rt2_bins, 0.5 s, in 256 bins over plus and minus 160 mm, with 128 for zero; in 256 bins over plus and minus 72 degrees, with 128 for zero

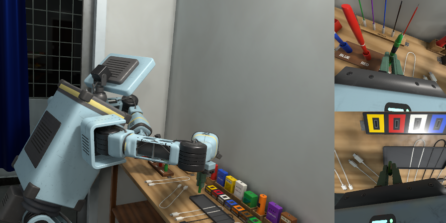R 496 -340 81, 0 1 -100, 9 -100 -1, 12. L 518 -35 79, 82 4 -56, 4 -100 -1, 9. Base. Camera -399 -1254 678, 58 79 -21, 82 -57 9

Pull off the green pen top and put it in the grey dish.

0 128 128 104 128 128 128 255 128 128 128 128 128 128 255 128 128 128
